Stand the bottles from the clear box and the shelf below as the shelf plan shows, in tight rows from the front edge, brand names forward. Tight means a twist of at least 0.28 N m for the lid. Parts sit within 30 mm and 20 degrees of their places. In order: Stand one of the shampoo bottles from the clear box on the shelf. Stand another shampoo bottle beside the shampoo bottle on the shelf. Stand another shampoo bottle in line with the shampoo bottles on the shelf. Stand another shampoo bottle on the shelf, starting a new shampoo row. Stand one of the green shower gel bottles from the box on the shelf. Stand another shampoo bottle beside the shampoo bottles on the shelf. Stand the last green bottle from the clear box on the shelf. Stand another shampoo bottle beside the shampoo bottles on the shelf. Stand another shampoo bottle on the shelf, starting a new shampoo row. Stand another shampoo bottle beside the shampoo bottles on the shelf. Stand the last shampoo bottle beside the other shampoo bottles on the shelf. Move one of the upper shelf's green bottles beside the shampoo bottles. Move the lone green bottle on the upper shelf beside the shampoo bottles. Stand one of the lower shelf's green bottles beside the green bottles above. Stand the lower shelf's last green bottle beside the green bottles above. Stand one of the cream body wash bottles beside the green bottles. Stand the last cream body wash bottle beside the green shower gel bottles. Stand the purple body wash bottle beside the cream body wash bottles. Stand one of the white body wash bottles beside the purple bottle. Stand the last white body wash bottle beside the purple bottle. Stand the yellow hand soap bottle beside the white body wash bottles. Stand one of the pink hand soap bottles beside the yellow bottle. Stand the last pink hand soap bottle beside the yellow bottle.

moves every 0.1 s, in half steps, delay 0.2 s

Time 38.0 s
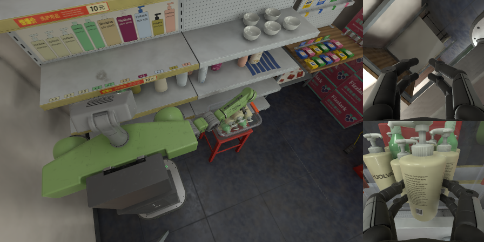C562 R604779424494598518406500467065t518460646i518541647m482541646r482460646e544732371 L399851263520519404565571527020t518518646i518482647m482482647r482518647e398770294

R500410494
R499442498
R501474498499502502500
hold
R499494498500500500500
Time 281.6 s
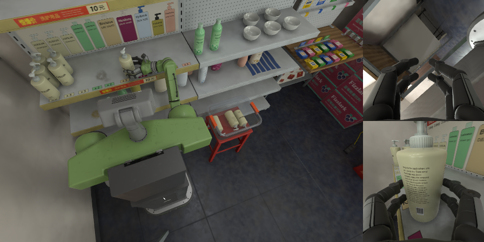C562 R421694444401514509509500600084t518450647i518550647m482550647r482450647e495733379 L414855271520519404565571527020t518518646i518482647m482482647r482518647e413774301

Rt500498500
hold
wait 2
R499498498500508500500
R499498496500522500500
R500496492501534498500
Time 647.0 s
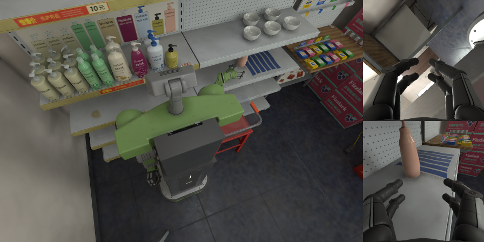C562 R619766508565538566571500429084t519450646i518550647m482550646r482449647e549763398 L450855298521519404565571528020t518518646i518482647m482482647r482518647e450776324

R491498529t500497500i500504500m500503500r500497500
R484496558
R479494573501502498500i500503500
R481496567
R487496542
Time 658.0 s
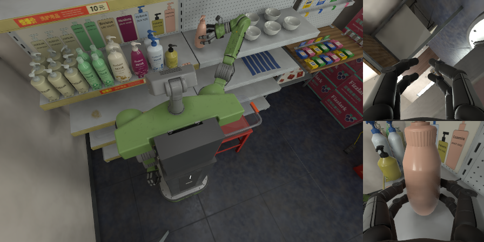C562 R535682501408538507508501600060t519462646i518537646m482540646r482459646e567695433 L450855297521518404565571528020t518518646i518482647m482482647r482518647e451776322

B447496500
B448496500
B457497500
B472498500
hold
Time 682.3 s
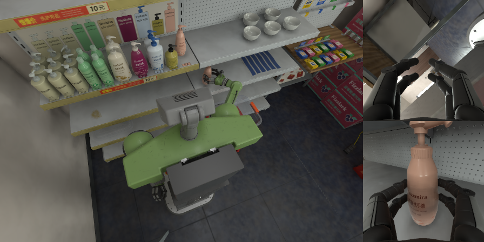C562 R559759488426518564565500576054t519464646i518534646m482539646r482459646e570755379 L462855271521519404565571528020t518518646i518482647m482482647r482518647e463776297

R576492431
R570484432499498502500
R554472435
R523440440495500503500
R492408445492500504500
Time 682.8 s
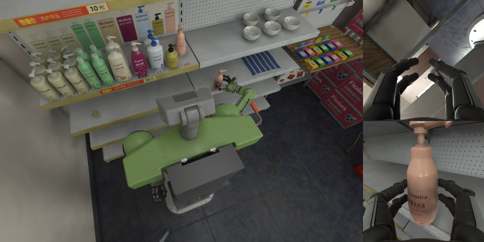C562 R578758471425518564565500576054t519464646i518534646m482539646r482459646e576755372 L462855271521519404565571528020t518518646i518482647m482482647r482518647e463776297

R470384447490500505500
R462376448490500505500
R456372453492500504500
R449372461494500505500e492478498
R441372469497500503500
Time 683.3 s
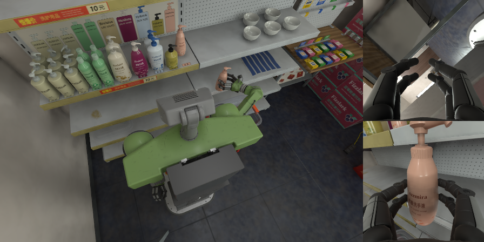C562 R575733457426521564566508575054t518464646i518534646m482539646r482459646e572750366 L462855271521519404565571528020t518518646i518482647m482482647r482518647e463776297

R435376473
R429380480503502499500
R421384484503502497500
R414390488505502497500
R408400492509504497500
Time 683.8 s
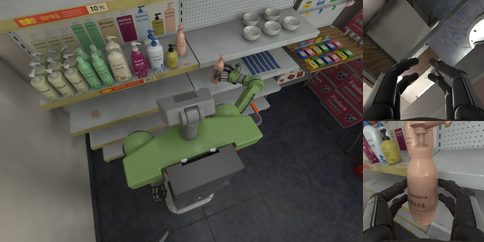C562 R559702451427522565568510573054t518464646i518534646m482539646r482459646e570742369 L462855271521519404565571528020t518518646i518482647m482482647r482518647e463776297

R398414504511504497500
R394428517511504497500
R402452526511502499500
R420474529509502499500
R454490519
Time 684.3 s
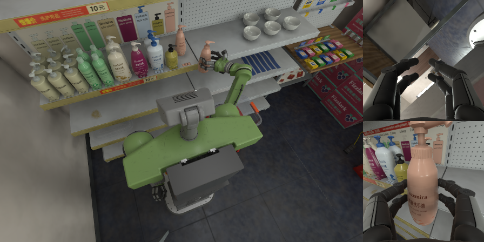C562 R533680453429520568570502572054t519464646i518534646m482539646r482459646e563735377 L462855271521519404565571528020t518518646i518482647m482482647r482518647e463776297

R486496506503500499500
hold
R503498497
hold
hold
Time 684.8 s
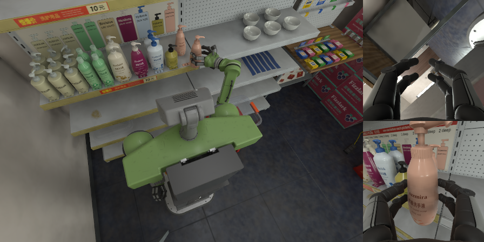C562 R525678456430518569570500571054t518464646i518534646m482539646r482459646e560735379 L462855271521519404565571528020t518518646i518482647m482482647r482518647e463776297

R499498497
Re503512516
Re503512516
hold
hold
hold
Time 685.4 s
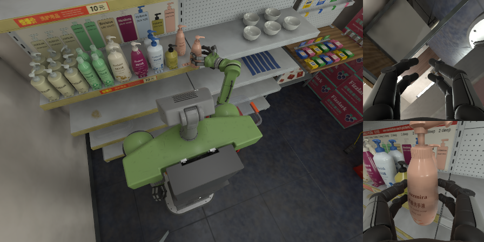C562 R525678456430518569570500571054t518464646i518534646m482539646r482459646e560736380 L462855271521519404565571528020t518518646i518482647m482482647r482518647e463776297

R487500507
R476506518
R466510527
R462512534500502500500
R458510535
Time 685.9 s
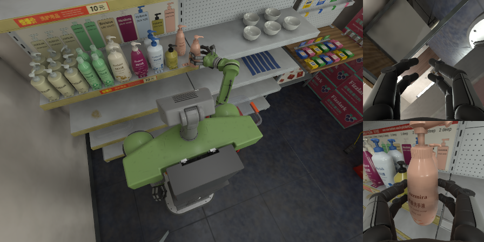C562 R522680459430518569570500571054t518464646i518534646m482539646r482459646e558736382 L462855271521519404565571528020t518518646i518482647m482482647r482518647e463776297

R458510533
R464508529
R469506524
R478506518
R484504512
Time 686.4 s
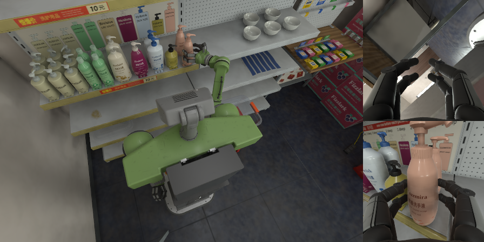C562 R512683469430519569571500571054t518464646i518534646m482539646r482459646e553737386 L462855271521519404565571528020t518518646i518482647m482482647r482518647e463776297

R492506506
R498506499
R501504496
hold
hold
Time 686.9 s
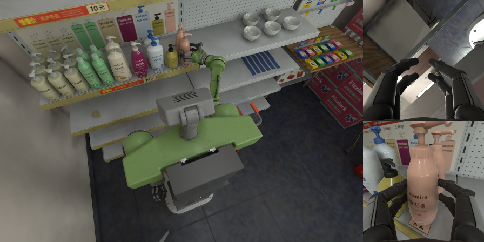C562 R509685472430518569571500571054t519464646i518534646m482539646r482459646e551738386 L462855271521519404565571528020t518518646i518482647m482482647r482518647e463776297

hold
R501500498t500513498i500481496m500482497r500519498
Rt500501500i500499500m500500501r500501500
Rt500499500i500501500m500501500r500499500
Rt500499500i500501500m500501500r500499500
Rt500499500i500501500m500501500r500499500
Rt500498500i500502500m500502500r500498500
Rt500494500i500510500m500505500r500495500
Rt500494500i500508500m500504500
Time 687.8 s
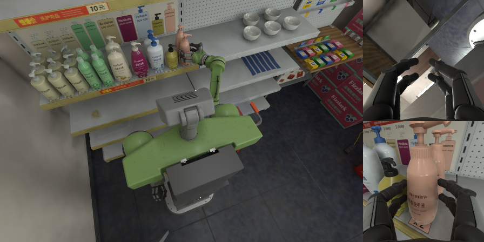C562 R509686472430518570571500571060t519460647i518536647m482542647r482455646e551738386 L462855271521519404565571528020t518518646i518482647m482482647r482518647e463776297

Rt500497500m500501500r500498500
Rr500502500
R505496491r500504500
R517496480
R532494466
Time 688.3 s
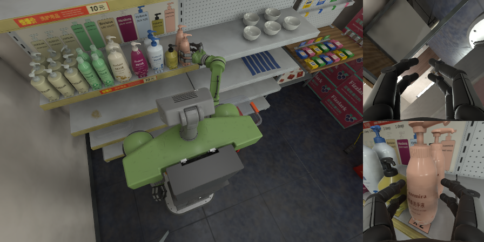C562 R509686471430518569571500571073t519455647i518544647m482545647r482454646e552738385 L462855271521519404565571528020t518518646i518482647m482482647r482518647e463776297

R544494453
R556492440
R569490427
R570488409
R562486389
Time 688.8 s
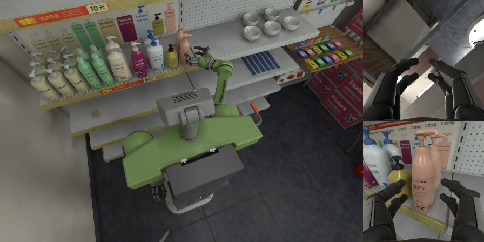C562 R521684459431518570571500571073t519456647i518544647m482544647r482455646e557740378 L462855271521519404565571528020t518518646i518482647m482482647r482518647e463776297

R548484387
R537486401
R523492432
R510496468
hold
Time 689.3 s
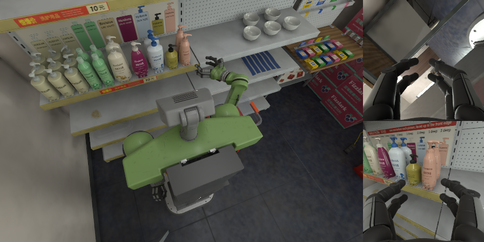C562 R534681434431518570571500570073t519456647i518544647m482544647r482455646e562741364 L462855271521519404565571528020t518518646i518482647m482482647r482518647e463776297

hold
hold
hold
hold
hold
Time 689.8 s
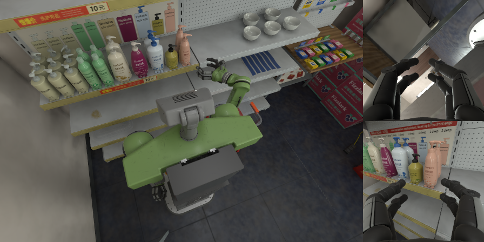C562 R534681433430518570571500571073t519456647i518544647m482544647r482455646e562740363 L462855271521519404565571528020t518518646i518482647m482482647r482518647e463776297

hold
hold
hold
hold
hold
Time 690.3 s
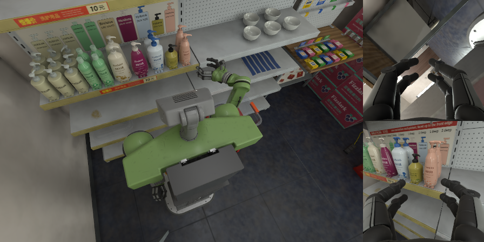C562 R534681433430518570571500571073t519456647i518544647m482544647r482455646e562740363 L462855271521519404565571528020t518518646i518482647m482482647r482518647e463776297

done
